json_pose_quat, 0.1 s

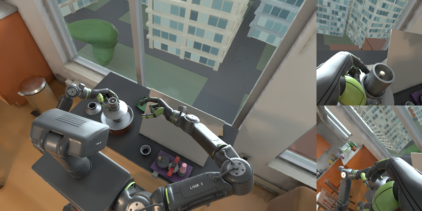R 379 23 350, -63 76 -16, 77 64 4, 50, tips 15 14 124, 24 80 125, 6 79 125, -10 40 66, -21 39 60. L 395 241 202, -5 -83 -55, -100 5 1, 37, tips 14 -9 125, 15 -77 125, 6 -45 63, -10 -43 56, -22 -42 51. Base. Camera -33 -321 1111, 50 32 -81, 55 -84 1
{"right": {"position": [0.379, 0.023, 0.350], "rotation": [0.579, -0.313, -0.696, -0.288], "gripper": 0.050, "thumb": [0.015, 0.014, 0.124], "index": [0.024, 0.080, 0.125], "middle": [0.006, 0.079, 0.125], "ring": [-0.010, 0.040, 0.066], "little": [-0.021, 0.039, 0.060]}, "left": {"position": [0.395, 0.241, 0.202], "rotation": [0.346, 0.607, -0.638, 0.323], "gripper": 0.037, "thumb": [0.014, -0.009, 0.125], "index": [0.015, -0.077, 0.125], "middle": [0.006, -0.045, 0.063], "ring": [-0.010, -0.043, 0.056], "little": [-0.022, -0.042, 0.051]}, "base": [0.000, 0.000, 0.000]}

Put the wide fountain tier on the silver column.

{"right": {"gripper": 0.051, "thumb": [0.015, 0.014, 0.125]}, "left": {"position": [0.395, 0.242, 0.202], "gripper": 0.022, "thumb": [0.016, -0.021, 0.124], "index": [0.016, -0.065, 0.123]}}
